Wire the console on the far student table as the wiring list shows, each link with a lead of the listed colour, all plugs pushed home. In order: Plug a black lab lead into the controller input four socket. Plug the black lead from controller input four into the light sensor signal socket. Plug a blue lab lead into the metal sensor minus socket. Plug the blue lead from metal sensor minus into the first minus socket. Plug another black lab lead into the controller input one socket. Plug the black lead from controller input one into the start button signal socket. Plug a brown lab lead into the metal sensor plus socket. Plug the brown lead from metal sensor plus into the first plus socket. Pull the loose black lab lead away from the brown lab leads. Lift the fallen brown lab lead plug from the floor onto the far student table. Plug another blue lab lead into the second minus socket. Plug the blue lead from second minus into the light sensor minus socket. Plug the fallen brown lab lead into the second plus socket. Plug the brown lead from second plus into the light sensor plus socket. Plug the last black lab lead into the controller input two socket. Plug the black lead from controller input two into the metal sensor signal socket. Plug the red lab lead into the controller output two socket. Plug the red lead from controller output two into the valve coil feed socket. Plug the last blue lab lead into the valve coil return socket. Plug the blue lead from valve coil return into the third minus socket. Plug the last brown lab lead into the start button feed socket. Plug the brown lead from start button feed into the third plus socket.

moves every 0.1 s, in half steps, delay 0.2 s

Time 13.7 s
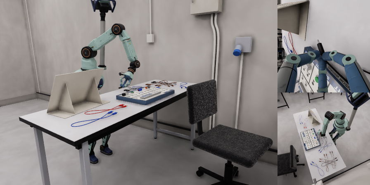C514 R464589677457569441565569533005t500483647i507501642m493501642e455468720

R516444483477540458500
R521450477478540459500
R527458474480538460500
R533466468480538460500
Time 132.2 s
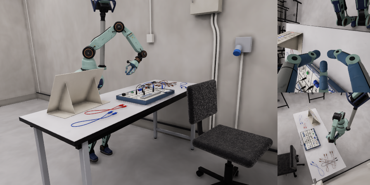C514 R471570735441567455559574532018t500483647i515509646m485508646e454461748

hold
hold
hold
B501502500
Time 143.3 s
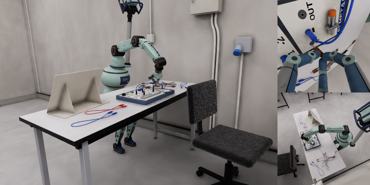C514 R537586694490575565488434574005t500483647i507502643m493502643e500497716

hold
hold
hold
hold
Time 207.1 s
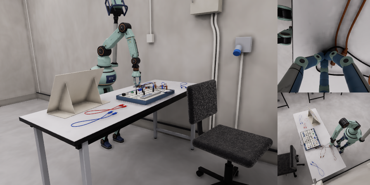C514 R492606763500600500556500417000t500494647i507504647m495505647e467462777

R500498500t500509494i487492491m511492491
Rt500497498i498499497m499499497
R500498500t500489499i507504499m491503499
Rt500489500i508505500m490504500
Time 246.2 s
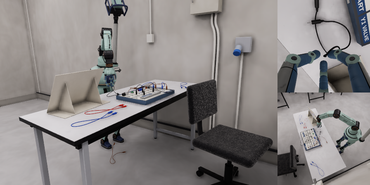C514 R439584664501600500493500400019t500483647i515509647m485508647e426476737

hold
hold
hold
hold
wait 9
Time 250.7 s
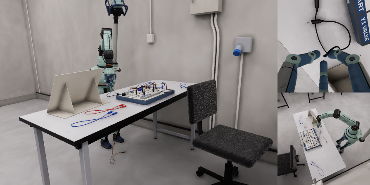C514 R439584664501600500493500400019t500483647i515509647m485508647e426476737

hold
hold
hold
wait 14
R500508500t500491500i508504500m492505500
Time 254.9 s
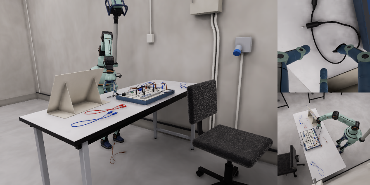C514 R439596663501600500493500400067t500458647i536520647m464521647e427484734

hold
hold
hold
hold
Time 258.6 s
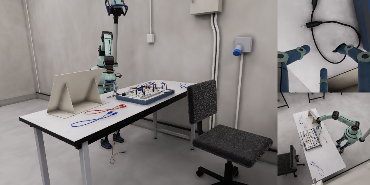C514 R439596663501600500493500400067t500458647i536520647m464521647e427484734

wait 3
R499500502t500498500i502501500m498501500
R495500504t500486500i512507500m488507500
R494500503t500474500i523513500m478513500
R494500503t500467500i529517500m472516500
R495500504m479512499
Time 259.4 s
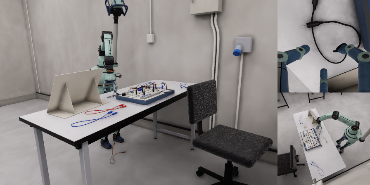C514 R439596664501600500493500400073t500455647i538522647m461522647e427484734

R495500504t500489499
R494500503t500497499
R494500503
R494500503
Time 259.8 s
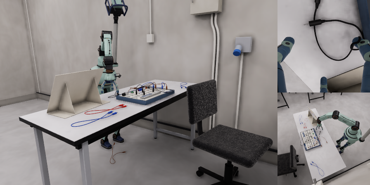C514 R438596665501600500493500400136t500423647i566538647m435538647e426483734

R494500503
R495500504
R495500504
R494500503
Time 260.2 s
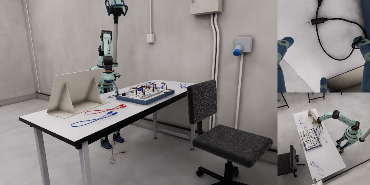C514 R437596665501600500493500400138t500423646i567538647m434538647e426482734

R494500503
R494496503
R494490503
R494482503
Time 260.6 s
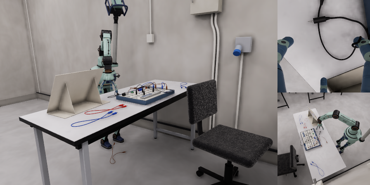C514 R435596666501600500493500400138t500423646i567538647m434538647e425481734

R495476504
R495470504
R494468503
R494466503
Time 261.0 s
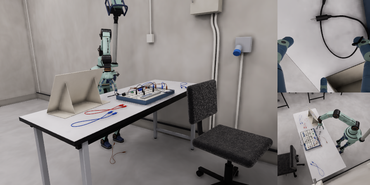C514 R434592667501600500493500400138t500423646i567538647m434538647e424478736

R494468503
R495468502
R495474504
R496480503
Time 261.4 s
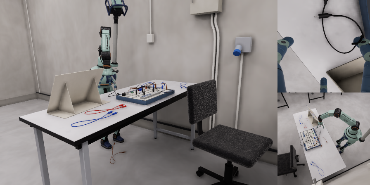C514 R433586668501600500493500400138t500423646i567538647m434538647e423473738

R498488499
R500494500
R500498500
hold
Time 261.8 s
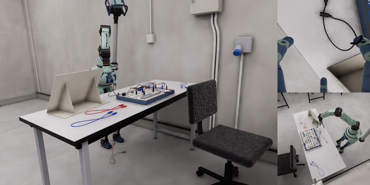C514 R432581668501600500493500400138t500423646i567538647m434538647e423470740

hold
hold
hold
hold
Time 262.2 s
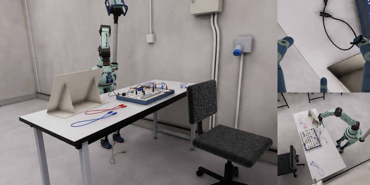C514 R432580668501600500493500400138t500423646i567538647m434538647e423470740

hold
hold
hold
hold
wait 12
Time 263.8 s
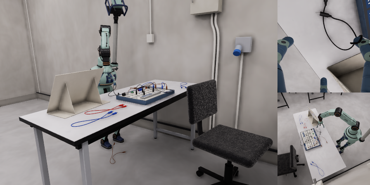C514 R432581668501600500493500400138t500423646i567538647m434538647e423470740

hold
hold
hold
hold
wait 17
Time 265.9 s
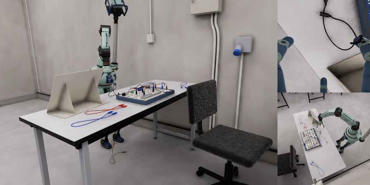C514 R432581668501600500493500400138t500423646i567538647m434538647e423470740

hold
hold
hold
hold
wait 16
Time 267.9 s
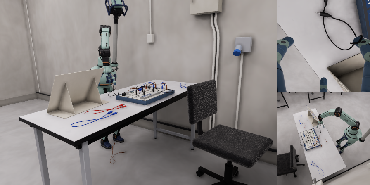C514 R432581668501600500493500400138t500423646i567538647m434538647e423470740

hold
hold
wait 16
R499496497488500501500
R497494494476500503500
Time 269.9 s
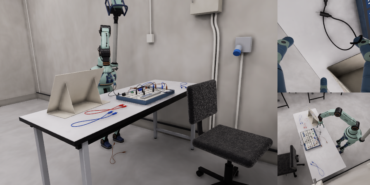C514 R432581668501600500493500400138t500423646i567538647m434538647e423470740

R497492494471500503500
R497492494471500503500
R497494494471500503500
R497494492471498503500
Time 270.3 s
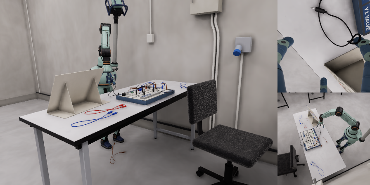C514 R431580667499599486493486401138t500423646i567539647m434538647e423465743

R496492491470500505500
R497494494471500503500
R499496497
R500498500496500500500
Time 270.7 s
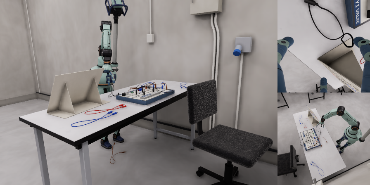C514 R430578665496594465494465406138t500423646i567539647m434538647e425459748

hold
hold
hold
hold
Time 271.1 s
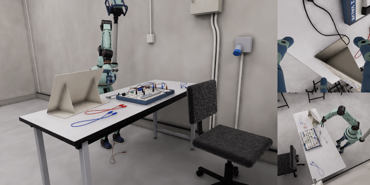C514 R430577664496591458494458409138t500423646i567539647m434538647e425458749

hold
hold
hold
hold
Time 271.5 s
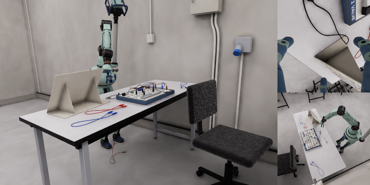C514 R430577664496591459494458409138t500423646i567539647m434538647e425458749

hold
hold
hold
hold
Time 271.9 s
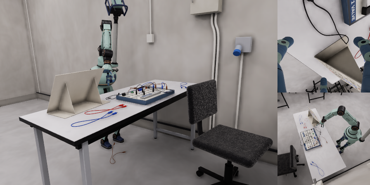C514 R430577664496591459494458409138t500423646i567539647m434538647e425458749

hold
hold
hold
hold
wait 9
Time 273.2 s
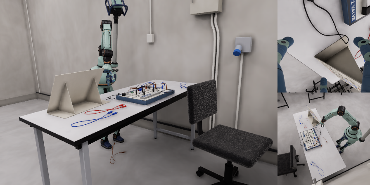C514 R430577664496591459494458409138t500423646i567539647m434538647e425458749

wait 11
E501500
E510500
E528501
E552501
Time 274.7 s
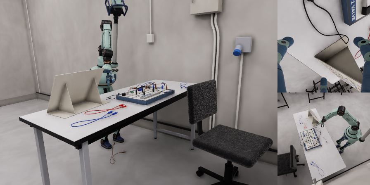C514 R430577664496591459494458409138t500423646i567539647m434538647e425458749

E577502
E602502
E624502
E643503
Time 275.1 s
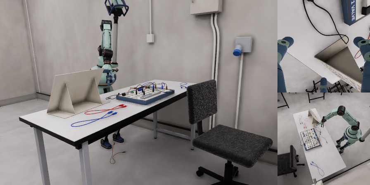C514 R430577664496591459494458409138t500423646i567539647m434538647e425458749

E658503
E669504
E676504
E680504
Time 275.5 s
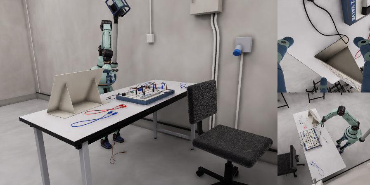C514 R430577664496591459494458409138t500423646i567539647m434538647e425458749

E678503
E672503
E661503
E645503
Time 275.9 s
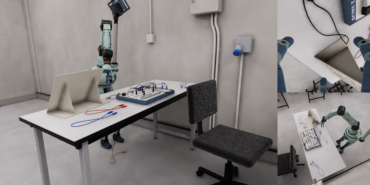C514 R430577664496591459494458409138t500423646i567539647m434538647e425458749

E627503
E605502
E581502
E555501
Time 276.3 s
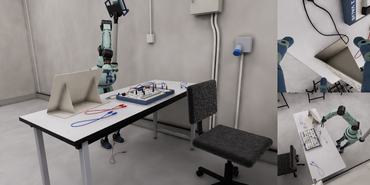C514 R430577664496591459494458409138t500423646i567539647m434538647e425458749

hold
hold
hold
hold
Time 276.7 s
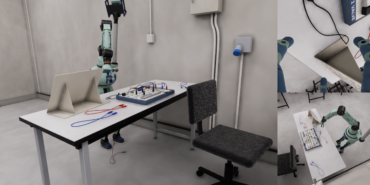C514 R430577664496591459494458409138t500423646i567539647m434538647e425458749

hold
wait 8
E497500
E484500
E463499
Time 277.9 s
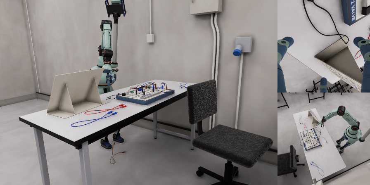C514 R430577664496591459494458409138t500423646i567539647m434538647e425458749

E438499
E413498
E389498
E368497
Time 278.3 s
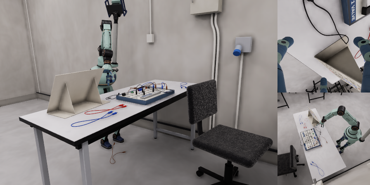C514 R430577664496591459494458409138t500423646i567539647m434538647e425458749

E350497
E337497
E327496
E321496
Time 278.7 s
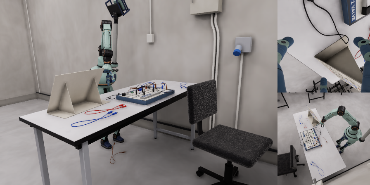C514 R430577664496591459494458409138t500423646i567539647m434538647e425458749

E321496
E325496
E333497
E346497
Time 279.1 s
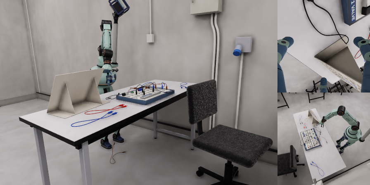C514 R430577664496591459494458409138t500423646i567539647m434538647e425458749

E362497
E381497
E404498
E429499
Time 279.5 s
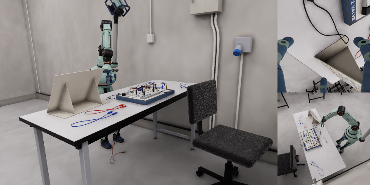C514 R430577664496591459494458409138t500423646i567539647m434538647e425458749

E456499
hold
hold
hold
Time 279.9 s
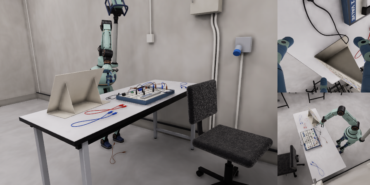C514 R430577664496591459494458409138t500423646i567539647m434538647e425458749

hold
hold
hold
hold
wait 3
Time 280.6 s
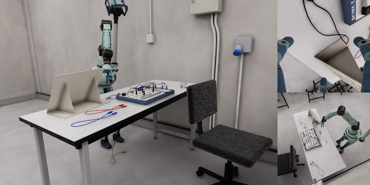C514 R430577664496591459494458409138t500423646i567539647m434538647e425458749

Rt500502501i499500500m502499500
Rt500509501i490494501m512493502
Ri480488504m520488504
Rt500507500i480488503m520488503
Rt500507500i480488502m520489501
Rt500507500i480489500m520489499
Rt500508500i480489498m520489498
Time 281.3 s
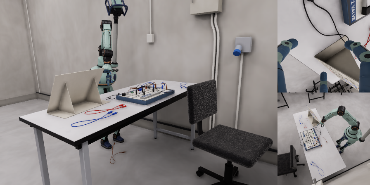C514 R430577664496591459494458409103t500432647i549528650m453527650e425458749

Rt500505499i481489496m518490497
hold
hold
hold
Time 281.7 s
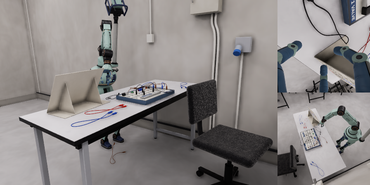C514 R430577664496591459494458409063t500440647i526515648m475515648e425458749

hold
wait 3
B500500497
B498502488
B496504477
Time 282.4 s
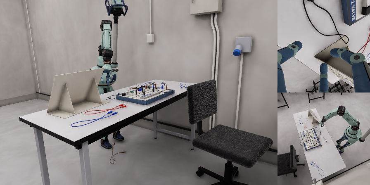C514 R430577664496591459494458409057t500441646i522512646m479513647e425458749

B495505465
B494507455
B493509445
B491510437
